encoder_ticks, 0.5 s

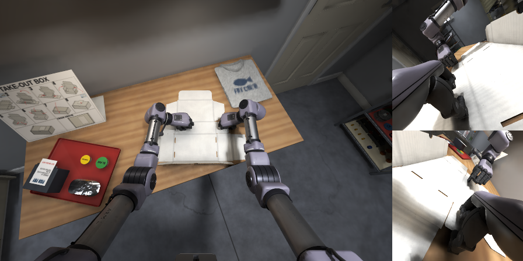R joints 32 0 56 40 -88 -91, 545 -163 -2, 1 4 -100, 2 100 4, 9, tips 16 18 108, 22 42 64, 5 44 74, -11 40 66, -27 37 60. L joints 31 -5 54 53 -82 -91, 543 39 11, 3 -35 -94, -5 93 -35, 3, tips 19 -24 107, 22 -42 64, 5 -44 74, -11 -40 67, -27 -37 60. Torso joints 601. Base. Head 0 69. Camera 217 0 809, 37 0 -93, 0 -100 0
2413,2054,2684,2503,1052,1016,9,16,18,108,22,42,64,5,44,74,-11,40,66,-27,37,60,2403,1988,2660,2655,1118,1014,3,19,-24,107,22,-42,64,5,-44,74,-11,-40,67,-27,-37,60,601,0,0,2048,2048,2829

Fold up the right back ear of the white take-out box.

2400,2067,2710,2589,1038,1019,0,15,19,109,21,42,64,5,44,74,-11,40,66,-27,37,60,2409,1999,2614,2695,1124,972,9,15,-18,108,21,-41,64,5,-43,74,-11,-40,67,-27,-37,59,599,0,0,2048,2050,2829
